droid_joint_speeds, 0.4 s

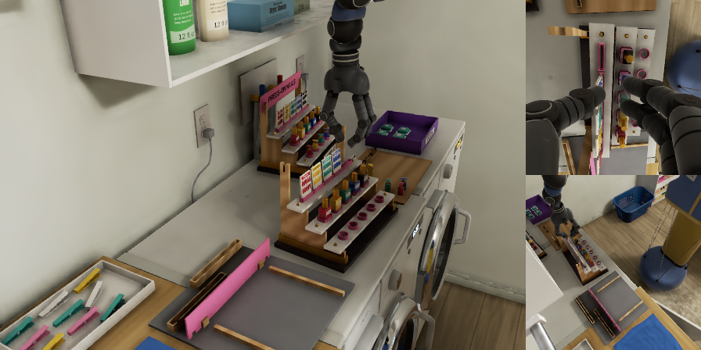R joints 116 30 -125 84 -74 27 -34, 872 -256 231, -7 0 -100, -99 9 7, 18, tips 0 -21 177, 15 20 178, -15 20 178. Torso joints 737. Camera 431 815 720, 48 -75 -46, -85 -53 -4

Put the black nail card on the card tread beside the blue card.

[0.04, 0.28, -0.19, 0.13, 0.03, -0.03, -0.29, 0.88, 0.000, 0.000, 0.000, 0.000, 0.000, 0.000, 0.000, 0.000, 0.000, 0.002]
